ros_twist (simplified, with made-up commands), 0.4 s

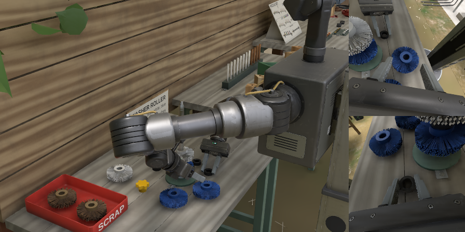R 405 -14 18, -14 75 -65, 98 18 0, 34. L 357 171 107, -25 -72 -64, -94 33 0, 66. Camera -326 1299 914, 51 -76 -41, -83 -56 0

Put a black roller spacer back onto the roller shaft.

right_twist: {linear: {x: 0.001, y: 0.001, z: 0.116}, angular: {x: 0.00, y: 0.00, z: 0.00}}
right_gripper: {position: 0.000}
left_twist: {linear: {x: 0.000, y: 0.000, z: 0.000}, angular: {x: 0.00, y: 0.00, z: 0.00}}
left_gripper: {position: 0.066}
